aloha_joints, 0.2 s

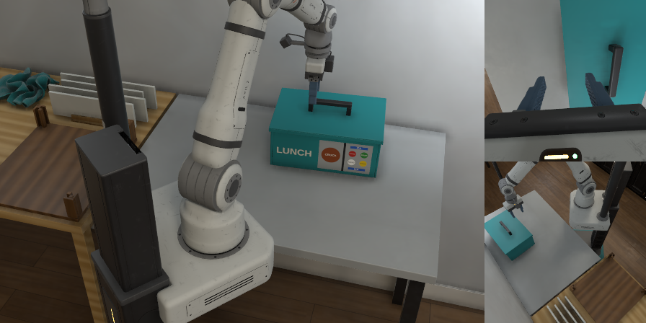R joints -26 23 103 0 54 -109, 520 222 275, -1 0 -100, 71 70 0, 60. Torso joints 562. Base. Camera -426 -898 1177, 42 67 -62, 84 -54 -1
[-0.448, 0.400, 1.804, 0.005, 0.942, -1.906, 0.54, 0.562, 0.000, 0.000, 0.000]

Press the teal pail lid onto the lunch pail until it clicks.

done
